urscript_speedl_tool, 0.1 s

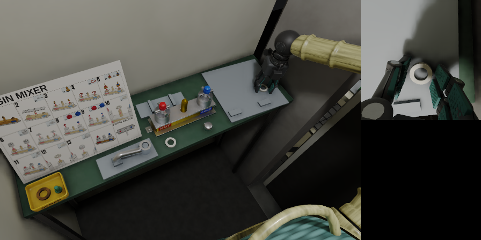R 421 806 709, 0 100 0, 100 0 -3, 46. Base. Camera 832, 7 84 54, 100 -8 0

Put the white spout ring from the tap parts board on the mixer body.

speedl(in_tool([0.002, 0.003, 0.001, 0.00, 0.00, 0.00]), a=5)
rq_move(179)
set_base([0.000, 0.000, 0.00])
